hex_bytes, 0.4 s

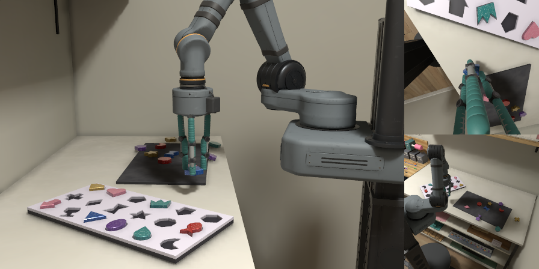R -21 299 1039, 1 100 1, -91 2 -42, 37. Base. Camera 1197, 0 20 98, 100 0 0

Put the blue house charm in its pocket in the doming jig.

B8BA448257F080A450C83800800800
